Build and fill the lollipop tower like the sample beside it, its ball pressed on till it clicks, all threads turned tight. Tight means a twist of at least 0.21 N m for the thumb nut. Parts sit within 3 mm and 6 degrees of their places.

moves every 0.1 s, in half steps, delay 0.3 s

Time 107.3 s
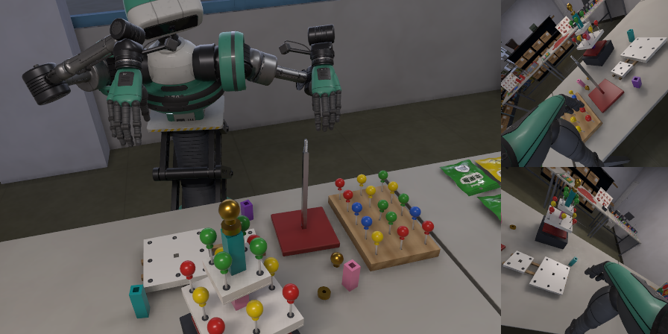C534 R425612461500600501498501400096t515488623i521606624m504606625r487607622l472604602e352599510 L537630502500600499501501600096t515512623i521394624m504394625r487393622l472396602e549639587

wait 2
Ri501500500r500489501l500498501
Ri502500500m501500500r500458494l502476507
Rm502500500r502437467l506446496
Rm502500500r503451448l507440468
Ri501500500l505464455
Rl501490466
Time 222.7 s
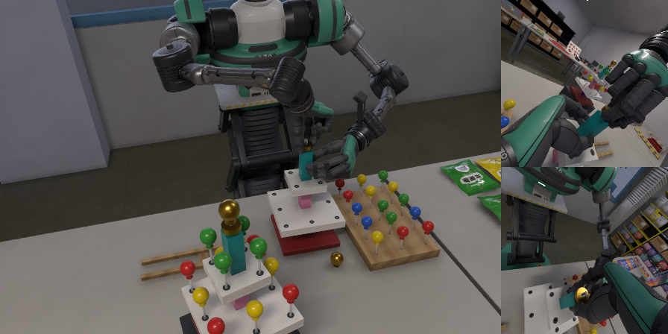C534 R520621449499600501557500582026t515527625i524568626m506567625r490540566l479539559e449582480 L525634449404521483483500599020t514472624i523437626m506436625r490457556l478458551e602632558

R500500500500562500500t503525491i499489497r500500497l501500497e426500503
R500498500500590500500t504530488i498486496m499487495r500500497
R500498500500604500500t505531487i498485495m499486494r500500497l501501498
R500498500500606500500t505531487r500500497l500500498e413476520
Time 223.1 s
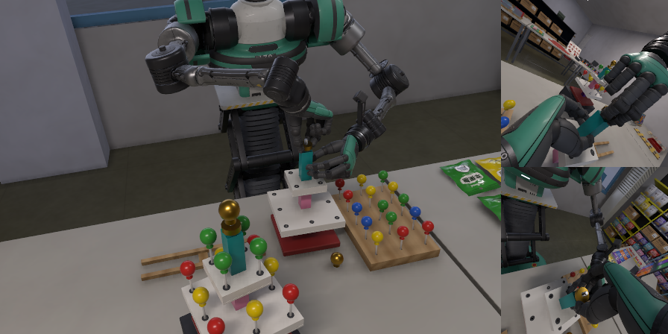C534 R520621449499600501572500570021t514529624i523565625m507565624r490540564l478539557e445583480 L525634449404521484483500599020t514472624i523437626m506436625r490457556l478458551e602632558

R500498500498600499500r500500497l500500498
R500498500500594497500t504526490i498487496m499488496l500500498
R501498498501592498500t503523491i498489496m499490496r500501498l500501498
R501498498500592500500t502520493i498490497m500492497l500501498e501454506
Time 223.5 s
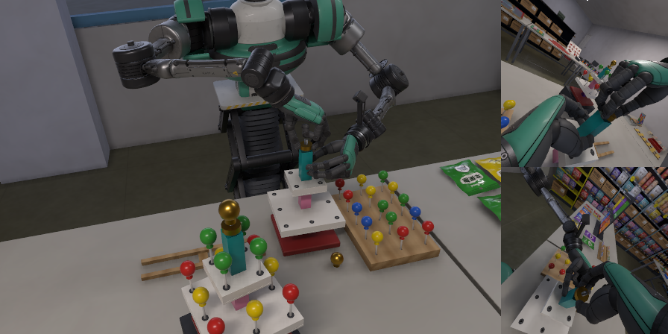C534 R520621449498600501600502500020t515531624i524566625m506565624r491540560l479540554e425580483 L525634449404521483483500599020t514472624i523437626m506436625r490457556l478458551e602632558

R501498498500594500500t502517495i498491498m500494498r499501499
R500498497500600500500r499501499l500501499
R500498497500606500500e562464490
R500500497500608500500t501516495i499492498m500495498r500501499
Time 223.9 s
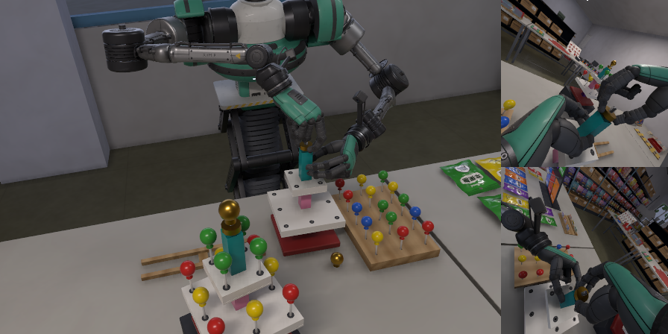C534 R520622449498600501582502443020t515530624i524566625m506565624r491540558l479541552e419571485 L525634449404521483483500599020t514472624i523437626m506436625r490457556l478458551e602632558

R498500496500608500500t500515495r500502499
R498498496499606502500t500515496i499494498m500496499e597486493
R498500496500606503500
R498500496502608501500t501519494i499493498m500496498e597504503
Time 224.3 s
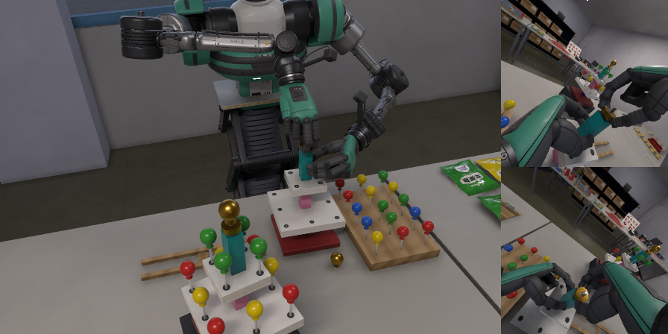C534 R520621449499600501509501400021t516529624i524566625m506564624r490542556l478542551e431564483 L525634449404521483483500599020t514472624i523437626m506436625r490457556l478458551e602632558

R498500499502608501500t503520494i499495498e596490515
R496502499502606501500t503518495m500497499e595482522
R496500499502596501500t504521494i499494499m500496499e578496521
R496498499502574501500t504525491i499492498m500494498
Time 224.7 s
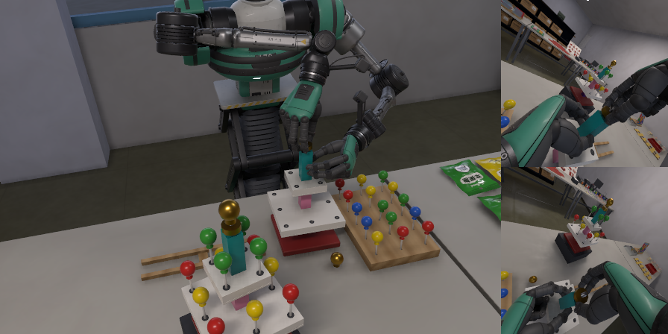C534 R520621449499600500443499418021t514528624i524564625m506564624r490543556l478542551e451564483 L525634449404520483483500599020t514472624i523437626m506436625r490457556l478458551e602632558

R496498499502548501500t505526491m500493497e535510510
R494498498500524500500t504522493m500494498
Rt504520494i498493498m500496498
Rt504518495i498495499m500497499
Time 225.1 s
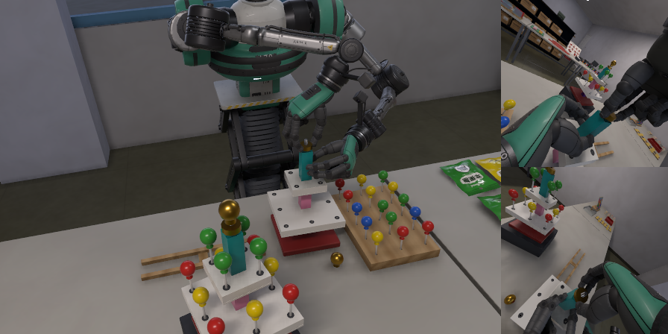C534 R520620449498600500403498475021t514528624i524564625m506564624r490543556l478542551e468563487 L525635449404520483483500599021t514472624i523437626m506436625r490457556l478458551e602632558

R496500499503500500500t504516496i499496499m500498499
R496500499t502509498i500498499m500499499
R496500499503502500500t500501500i500499500m500499500
R496500499503490500500t500499500i500501500m500501500
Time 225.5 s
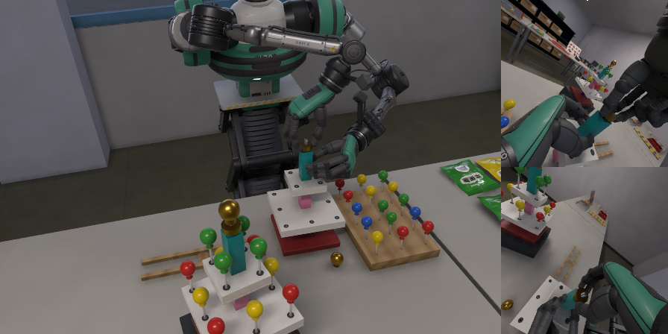C534 R520620449498600499402498482021t513528624i523565625m506564624r490543556l478542551e470563487 L525634449404521483483500599021t514472624i523437626m506436625r490457556l478458551e602633558

R497500500503462500500i500502500m500502500
R498502499501432498500t500500499i500503500m500503500e452472493
R498500499501406498500t500499499i500503500m500503500
R499500502503392500500t500497499i500503500m500503500e414468493
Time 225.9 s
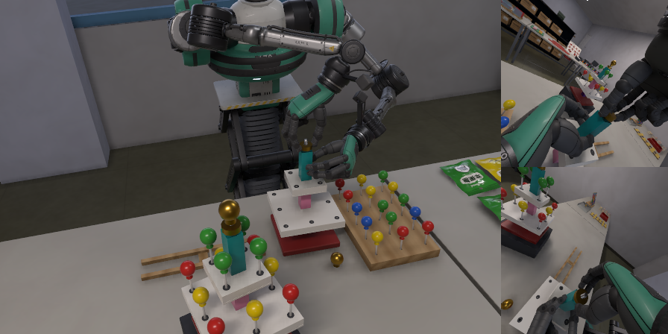C534 R520620448498600499403498475025t513525625i523565625m506564624r490543556l478542551e470563487 L525634449404521483483500599021t514472624i523437626m506436625r490457556l478458551e602633558

R499500502502386501500
R500500500500386500500e399484499
R502500501501386498500m500501500r500498502l500499501
R502500501501384498500t501501501i500501501m500502501r500499504l500499503
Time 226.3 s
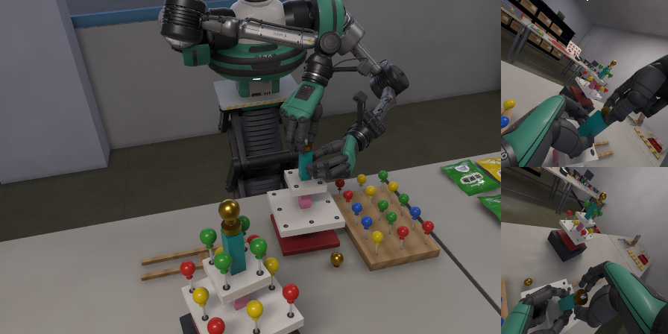C534 R519620448498600500443499418032t514522624i523569625m506568624r490543556l478542551e456556486 L525634449404521483483500599020t514472624i523437626m506436625r490457556l478458551e602633558

R500500503501384498500r500499503l500499503e400526507
R500500500501390498500i500501500r500499506l501498506
R501498498501400498500
R501498498501408498500r500499504l501499504
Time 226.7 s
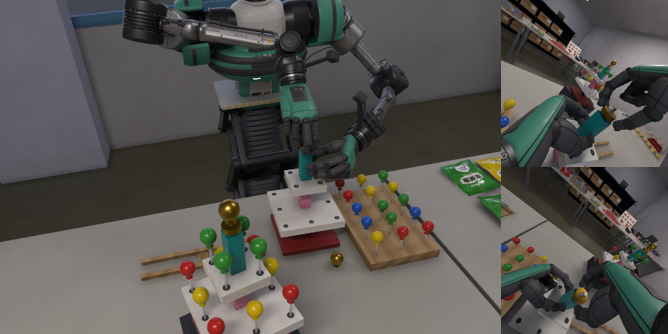C534 R520621448498600500515501401033t514521624i523570625m506570625r490541558l478541552e434556485 L525634449404521483483500599021t514472624i523437626m506436625r490457556l478458551e602632558

R501500498501412498500r500500502
R501500498502414497500r500500502
R501498496502410497500e514582483
R500500497501402498500e540596478
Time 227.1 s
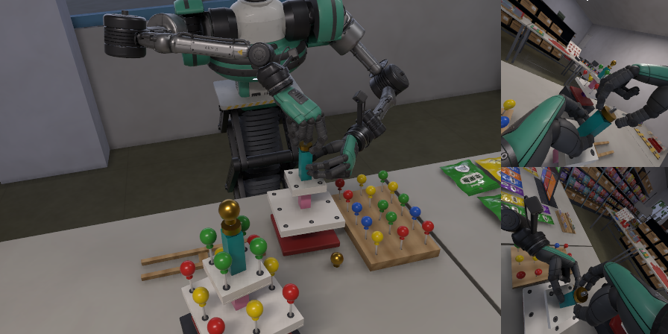C534 R520621449497600500585503447033t514522625i524571625m506571625r490540564l479539559e421564486 L525634449404521483483500599021t514472624i523437626m506436625r490457556l478458551e602632558

R498504499500394500500
R500502500500388500500
R502500501500390500500
R503500502500412500500e596490492
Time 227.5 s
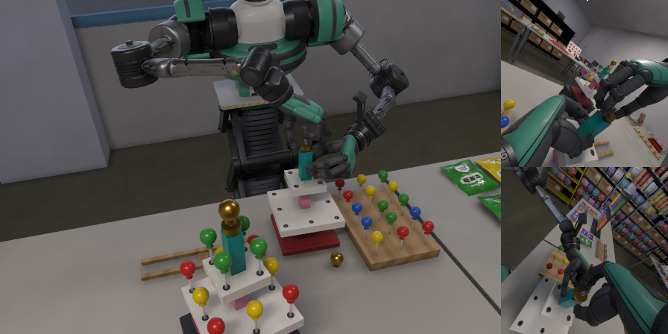C534 R520621449498600501599502515033t514522625i524571625m506571625r490540566l479539559e424580483 L525634449404521483483500599021t514472624i523437626m506436625r490457556l478458551e602632558

R502500501500440500500
R500498500500468500500
hold
hold
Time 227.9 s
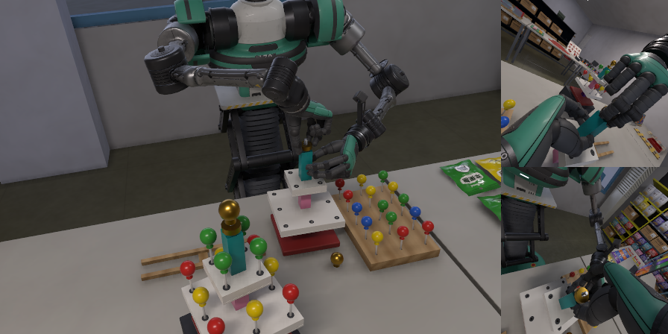C534 R520621449499600501568500573033t514522625i524571625m506571625r490540566l479539559e444583480 L525635449404521483483500599021t514472624i523437626m506436625r490457556l478458551e602632558

Rt501502500m501500500
R500500500499502502500t501507500i500496500m501495500
hold
Rt500505500i500495500m500495500
R500500500500504500500t500502499i501500500m500499500
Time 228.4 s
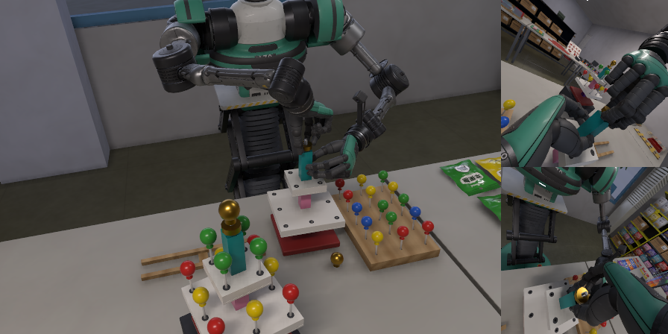C534 R520621449500600501557499582033t514522625i524571625m506571625r490540566l479539559e449582480 L525634449404521483483500599021t514472624i523437626m506436625r490457556l478458551e602632558

R500500500500516500500t502523492i499490497m499489496r500500499l500500499
R500500500500532500500t505542480i497481493m499480491r500500497l500500498e463500499
R500500500500562500500t507548472i496476490m499476487l501500497
R500498500500590500500t506542479i497480493m499479490r500500497e404496508
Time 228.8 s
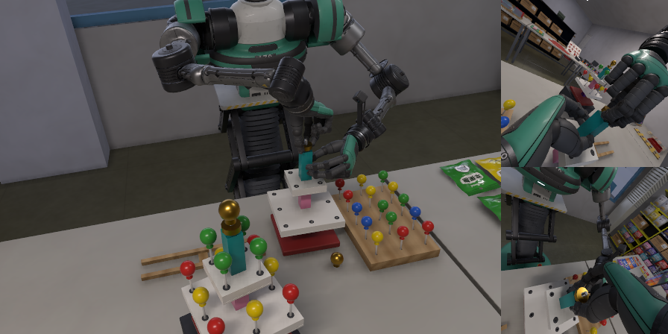C534 R520621449499600501558500582025t515527625i524567625m507567626r490540566l479539559e448582480 L525634449404521483483500599021t514472624i523437626m506436625r490457556l478458551e602632558

R498498499500604500500t503534485i498485495m497482492r500500497l501501497
R500498497500606500500m496483492r500500497
R500498497498600499500t503530487i498488496m497485493r500500497l500500498e434468519
R500498497498594499500t502525491i499490497m499487495r500500497l500500498
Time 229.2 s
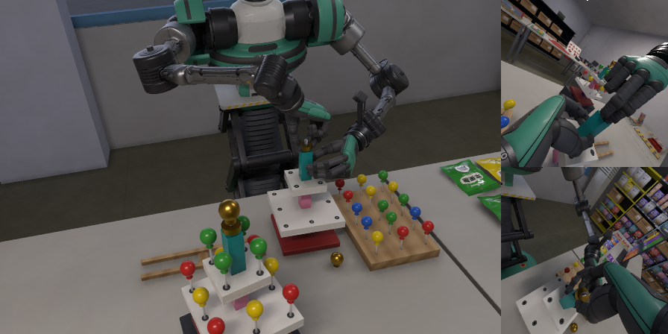C534 R520621449498600501588502548020t516531624i523564625m510566625r490540563l479539557e434582481 L525634449404521483483500599020t514472624i523437626m506436625r490457556l478458551e602632558

R501498496498592499500t501520493i499493498m499490496l500500498
R499498494498592499500t501518494m500490496r500501498l500501498e497454508
R498500496500596500500t500517494i499494498
R498500496500602500500t501521493i498492498m500489496l500501499
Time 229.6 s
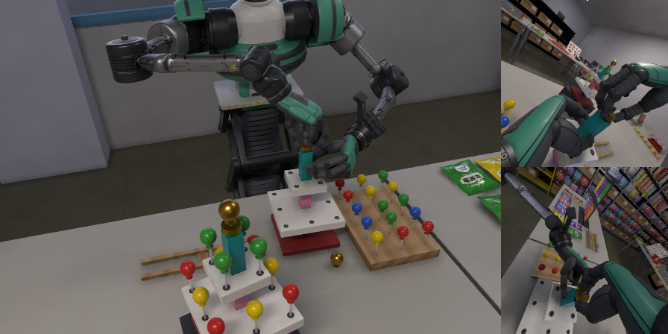C534 R520622449498600501597502475020t516531624i524565625m506566625r490540559l479539554e420576484 L525634449404521483483500599020t514472624i523437626m506436625r490457556l478458551e602633558

R498500496500606500500t501528489i498488496m499485493r499501499l500501499e559466490
R498498496499606502500t502534485i497485495m499482492
R497498495499608502500t502535484i498484494r499501499
R497498495499608502500t503537483i498483494m499481491r500502499l500501500e595486493
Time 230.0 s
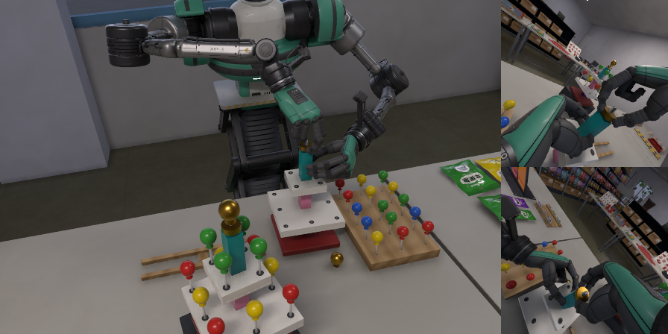C534 R520622449499600501556502417021t516530624i524565625m506566625r491541557l479541552e423568485 L525634449404521483483500599021t514472624i523437626m506436625r490457556l478458551e602632558

R495498496502608501500i498484495m499482492
R494498498502608501500t502535485i497487496m499483493
R496500499500606503500t501531488i497490497m500486495e596488515
R494500501502606504500t500525491i498493498m500489496e595476525
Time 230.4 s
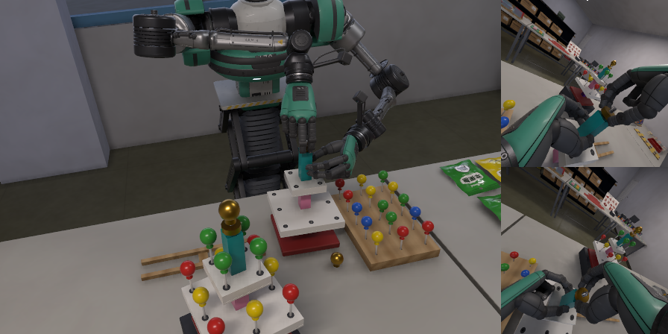C534 R520621449499600500490500401019t516530624i524564624m506565625r490542556l478541551e441563482 L525634449404520483483500599021t514472624i523437626m506436625r490457556l478458551e602632558

R496500502502596501500t500519494i499496499m500492497e582492522
R496500502502574501500t499514496i500498499m500494497
R496498502502548501500t499511497i500499500m500495498
R496498502502522501500
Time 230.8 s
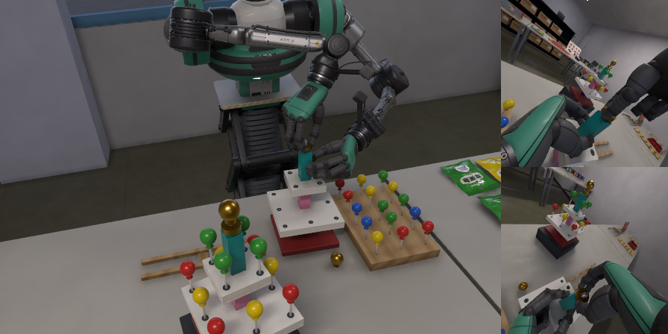C534 R520621448499600500416499446020t515529624i523563625m506565625r490543556l478542551e461562485 L525634449404521483483500599021t514472624i523437626m506436625r490457556l478458551e602632558

Rt501517495i499497499m500493497
Rt502524493i499493498m500490496
Rt502524492
R499500502503502500500t501513497i500497499m500494498
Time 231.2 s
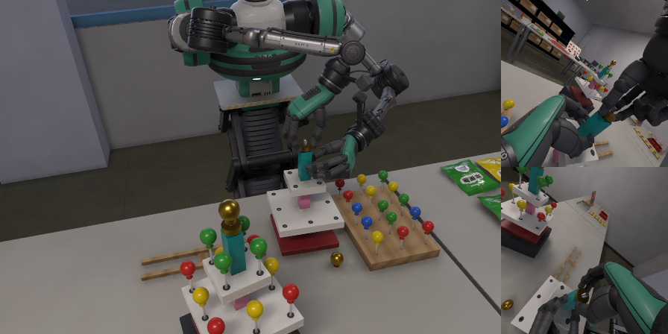C534 R520620448498600499402498481022t514528624i524564625m506565625r490543556l478542551e470564487 L525635449404521484483500599021t514472624i523437626m506436625r490457556l478458551e602632558

R498500499t500501500i499500500m500499500e505494504
R498500499503490500500t500499500i500501500m500501500e492492501
R500500500501462498500t500499500i500502500m500502500
R500500500501432498500t500499500i500503500m500503500e454468494
R502500501502406501500t500498499i500504500m500503500
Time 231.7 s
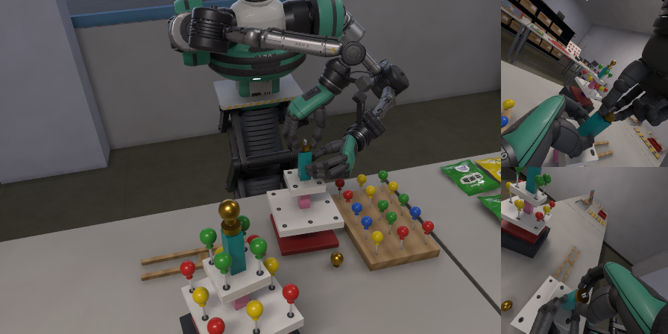C534 R520620448498600499402498482021t514528625i524563625m507565625r490543556l478542551e470564487 L525635449404521484483500599021t514472624i523437626m506436625r490457556l478458551e602632558

R500500503502390501500t500497499i500505500m500504500r500499502l500499501
R502500504501386498500r500498506l501498505e403474494
R503500502501386498500r500499504l500499503
R503500502500386500500t501500500r500497504l501499505e396496502
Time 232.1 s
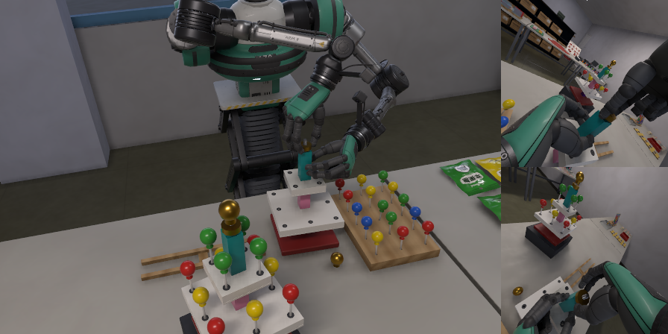C534 R520621447498600500420498440029t514523625i523567625m507568625r490543556l478542551e461558486 L525635449404521484483500599021t514472624i523437626m506436625r490457556l478458551e602633558

R500500503500384500500i500501501r500498504l501499504
R500500503501384498500
R499500502501390498500t500501500l500500502e418534507
R498498499501402498500r500501502l500500501
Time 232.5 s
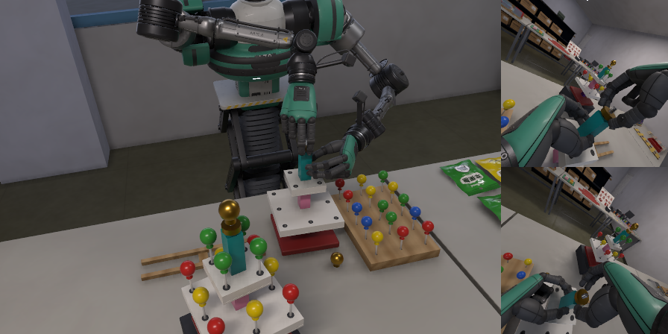C534 R520621448498600500493500400034t515522624i523570625m507571625r490541561l478540555e440555485 L525635449404521483483500599021t514472624i523437626m506436625r490457556l478458551e602632558

R500498500501410498500
R500502500501412498500
R500500497501412498500
R500498497501410498500e515584481
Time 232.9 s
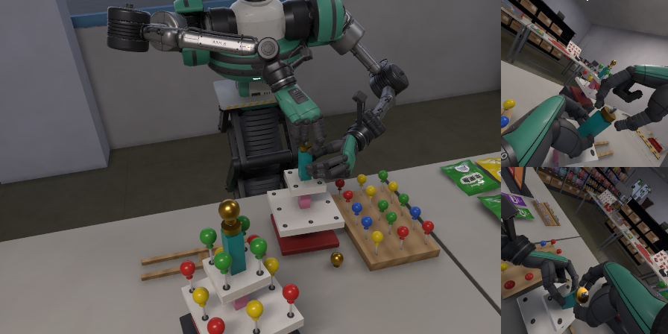C534 R520621449498600501569502427034t515522624i524571626m507571625r490540565l479540559e422561486 L525634449404521483483500599021t514472624i523437626m506436625r490457556l478458551e602632558

R500500497501402498500e537598479
R497504498503394500500
R498500499502388501500
R502500501500392500500
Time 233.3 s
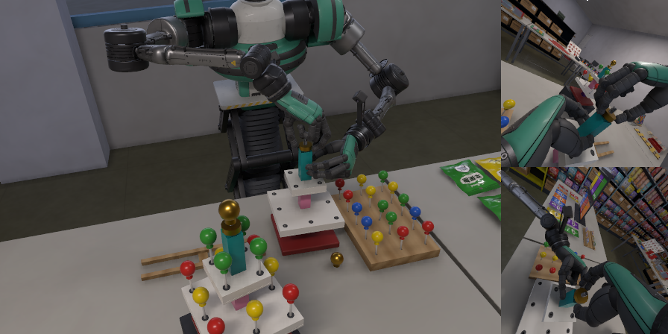C534 R520621449498600500597502478033t515523624i524571626m507571625r490540566l479539559e421574484 L525634449404521483483500599021t514472624i523437626m506436625r490457556l478458551e602632558

R502500501501412498500e592490494
R500500503500438500500
R500498500499468502500
hold
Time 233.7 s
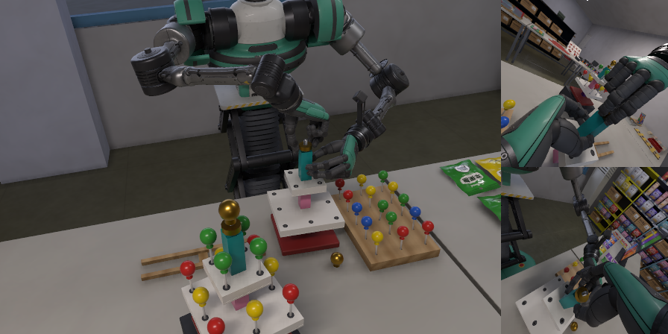C534 R520621449499600501578500562033t515523624i524571626m507571625r490540566l479539559e439584480 L525634449404521483483500599021t514472625i523437626m506436625r490457556l478458551e602632558

hold
hold
Rt500503500i500495500m500496500
R502500501500502500500t500504500i500494500m500495500
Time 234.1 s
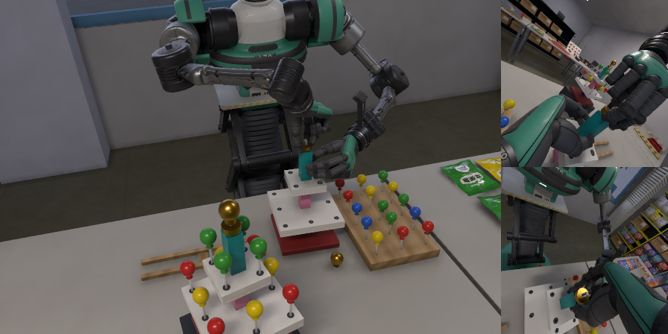C534 R520621449499600501557500582033t515523624i524571626m507571625r490540566l479539559e448582480 L525634449404521483483500599021t514472624i523437626m506436625r490457556l478458551e602632558

Rt500504500i500494499m500495500
R500500500500504500500t500504501m500496500
R498500499500516500500t500504500i500498500m500499500
R498500499500532500500t501510497i499495499m499494498
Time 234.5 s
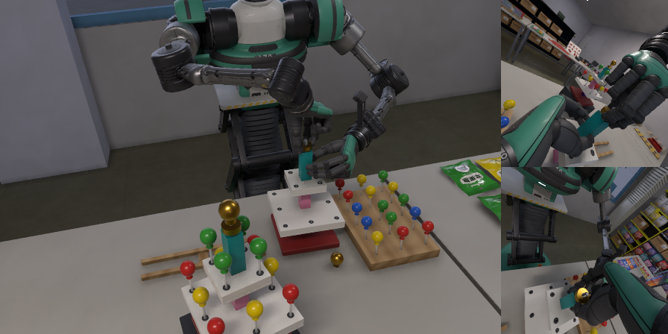C534 R520621449499600501558500582027t515525624i524567626m507568625r490540566l479539559e448582480 L525634449404521483483500599021t514472624i523437626m506436625r490457556l478458551e602632558

R500500500500562500500t503531487i498484494m499483492r500500498l500500498e429500502
R500500500500590500500t506544476i497476490m499475487r500500497
R500500500500604500500t505539480i497479491m499478489r500500497l501500497
R500500500500606500500t504538481i496480492m498477489r500500497e415476520
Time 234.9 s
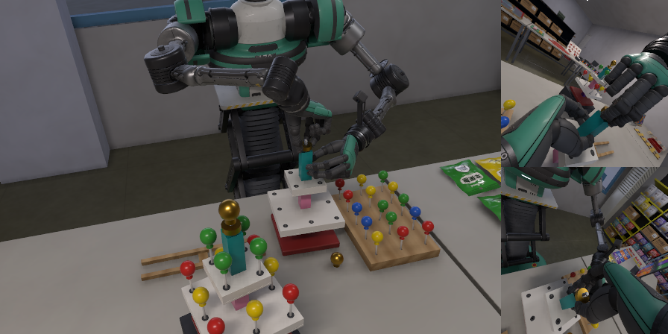C534 R520621449499600501572501570021t515529624i523564625m506566626r490540566l479539559e444583480 L525634449404521483483500599021t514472624i523437626m506436625r490457556l478458551e602632558

R501498498498600499500t504533485i495484494m497481492r500500497l501501498
R501498498498594499500t503526490i496487496m498484494r500500497l500500498
R500500497500592500500t502518494i497491498m500488496r500500497l500500498
R501500496500592500500t501512496i498493498m501491497l500500498
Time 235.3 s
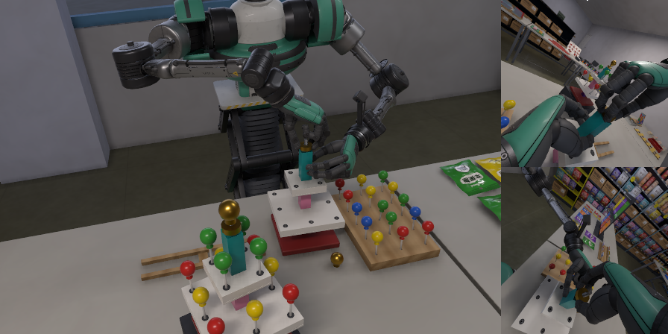C534 R520622450498600501599502510018t515530624i526561624m507566625r490540562l479539556e425580483 L525634449404521483483500599020t514472624i523437626m506436625r490457556l478458551e602632558

R501500496500596500500t500507498i498495499m500493498r500501497l500501498e518480497
R500500497500602500500t500505499i498497499m499495498l500501498
R498500496500606500500t500508499i499496499m499493498
R498500496500606500500t501510497i499495498r499501499l500501499e574474487
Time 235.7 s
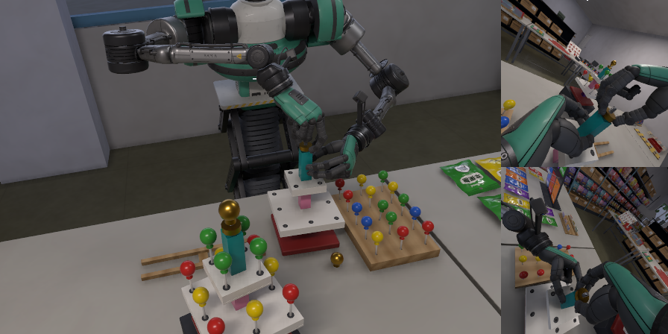C534 R520622449498600501577502436020t516529624i524563625m507566626r490540559l479540553e420572485 L525635449404521483483500599020t514472624i523437626m506436625r490457556l478458551e602632558

R498498496500606500500t502515496i499493498m500491497r499502500
R498500496499606502500t504517495i498493498m500490497r499502500e597478493
R497500498499608502500t505522493i498491497m499489496r500501499
R497500498500608503500r500501499e599494504
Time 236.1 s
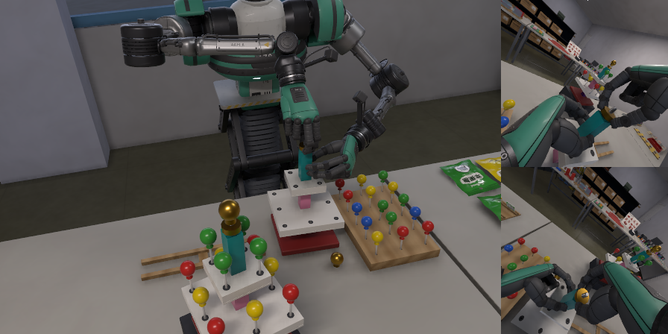C534 R520622449499600501519502402022t514527624i524563625m506566626r490541557l478541551e431568482 L525635449404521484483500599021t514472624i523437626m506436625r490457556l478458551e602632558

R500500500502606501500t508521494m500493497e598474519
R500500500502604501500t511518495i498493498m500494498e596464528
R501500498500596500500t513516496i498494498m500495498e583480528
R501498498498574499500t515514497i498495499m500495498
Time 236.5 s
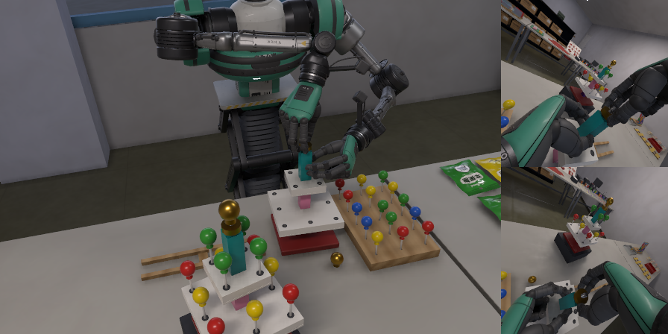C534 R520621448499600500435499424019t509528624i524562625m506563625r490543556l478542551e451566482 L525635449404521484483500599020t514472624i523437626m506436625r490457556l478458551e602632558

R500498497500548500500t514511498m500497498
R501500496501524498500t513510499i498495499m500498499
Rt510509499i499495498m499500500
R500500497t507511498i499494498m500498500
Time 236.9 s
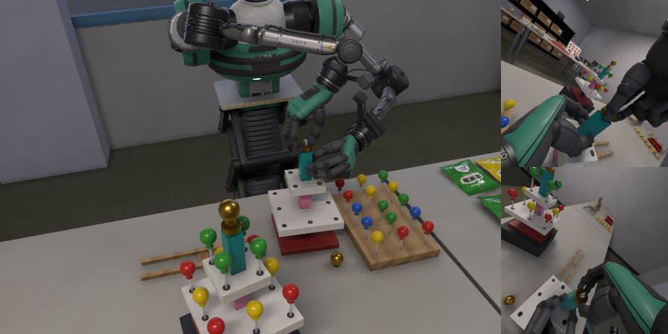C534 R520620449498600500403498475020t507528623i524564626m506562625r490543556l478542551e468562487 L525635449404521484483500599020t514471624i523436626m506436625r490457556l478458551e602632558

Rm500498499 Li498517494m500509497
Rt503506498i499496499m500499499
R500500497500500500500t500501500i500499500m500500499
R500500497500492500500t499499500i500501500m500501500
R500500497501470498500t500499500i500502500m500502500
R501502498501446498500t501499500i500503500m500503501
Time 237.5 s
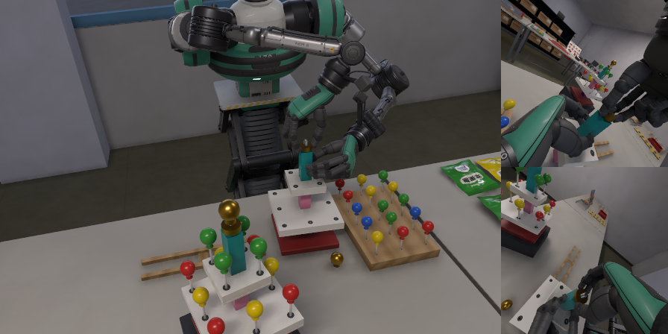C534 R520620448498600500402498482023t514526624i523564626m506563625r490543556l478542551e470563487 L525635449404521484483500599020t514472624i524437626m506436626r490457556l478458551e602632558

R502500501501424498500t501498500i500503500m500503500e449470493
R502498501500412500500t501496500i500506500m500505500r500499502l500499501
R500500503500408500500t500498500i500504500r500498506l500499503
R500500503500418500500r500499504l501497504e430484495
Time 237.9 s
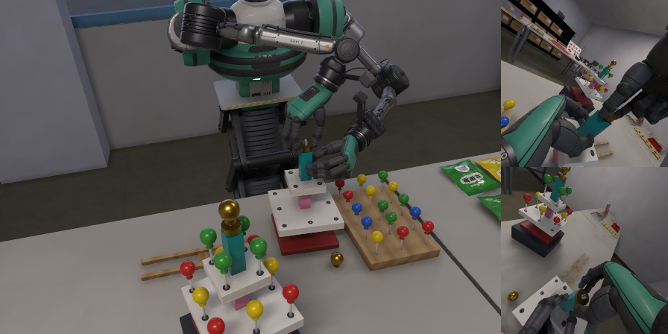C534 R520621448498600500411498455028t514524625i523567626m506566625r490543556l478542551e466561486 L525635449404521484483500599020t514472624i524437626m506436626r490457556l478458551e602632558

R502498501500438500500t500501500r500497504l501499505
R502500501500460500500r500498504
Rl500500503
R500498500500496500500
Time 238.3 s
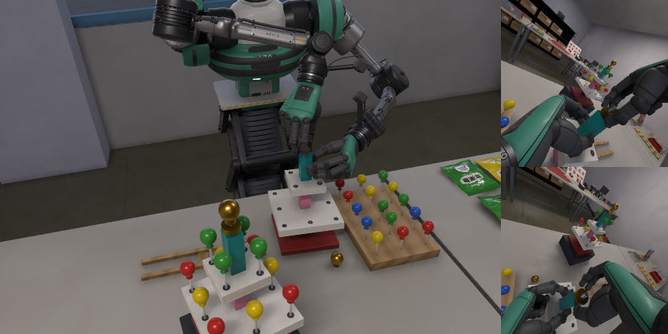C534 R520621448498600500450499413035t514521625i523571626m506570625r490541560l478540554e451556485 L525635449404521484483500599020t514472624i524437626m506436626r490457556l478458551e602632558

R500498500r500501502l500500502
hold
R499500502501502498500t500507500i500494500m500496501
hold
R500500500500502500500t500506500i500494500m500495500
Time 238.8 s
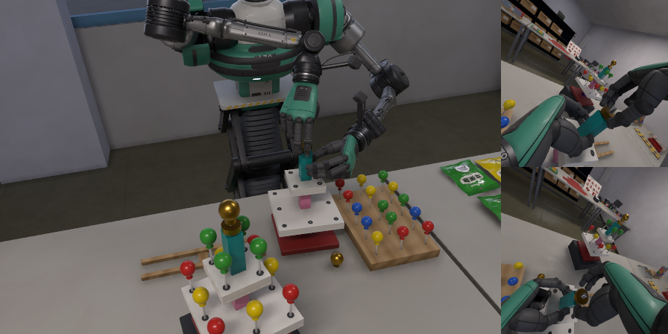C534 R520621448498600500467499406034t515522625i523571626m506571625r490540565l478539559e447556485 L525635449404521484483500599020t514472624i524437626m506436626r490457556l478458551e602632558

Rt501506499i500498499m500498499
R500500500500506500500t502519494i499492497m500493496r500500498l501500498
R500498500500514500500t504531488i498486495m500488494r500500497e513494503
R498498499500524500500t505536484i498483494m500485493r500500497l501500497
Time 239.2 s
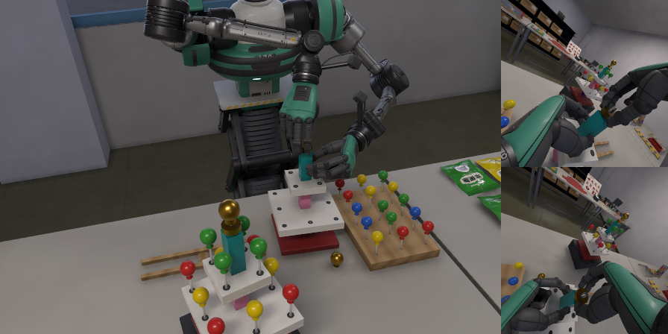C534 R520621448499600500466500406025t515526625i523566626m506567626r490540566l478540559e447556485 L525635449404521484483500599020t514472624i524437626m506436626r490457556l478458551e602632558

R498498499500540500500t506540481i497481493m499482492r500500497 Lt502480493
R497498498499552502500t506538481i497482493m499483492r500500497l500500498
R497498498499558502500t508534484i497484494m499485493r500500497l500500498
R494498498500558500500t510529488i498488495m500488495r500500497l500501498e547510505
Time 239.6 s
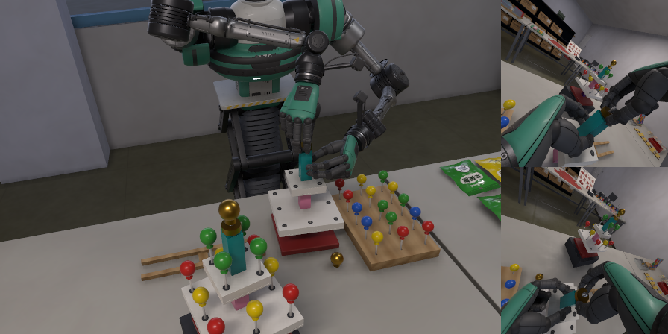C534 R520621448499600500457500410020t514529624i524563625m506565624r490540563l479540557e449555485 L525635449404521484483500599020t514472624i524437626m506436626r490457556l478458551e602632558

R493496499500558500500t512523492i498491497m500491497r500501497l500501498
R496496499500558500500t514519494i498493498m500494498l500501498
R497496498500558500500t514516496i498494499m500496499r500501498l500501498
R498496496500552500500t515514497i498495499m500497499l500501498
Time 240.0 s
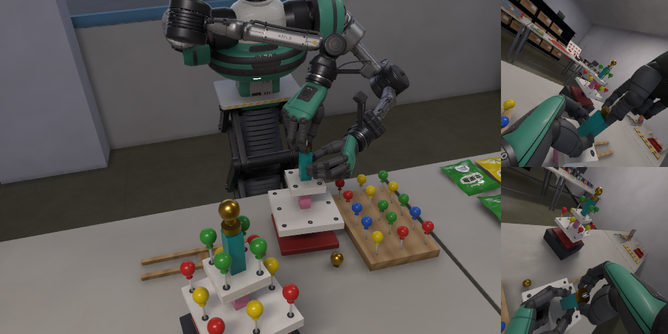C534 R520621448499600500425499433018t507530623i524563624m505564624r490540560l479540554e459558486 L525635449404521484483500599020t515472624i524437626m506436626r490457556l478458551e602632558

R499498494500544500500t515512497i498495498m500498499r500501499
R499498494500532500500t514511498i498495498m501500500
Rt515511498i498494498m500499500r499502499 Lt502481495m500510496
Rt517518495i498490497m500496499r499501500
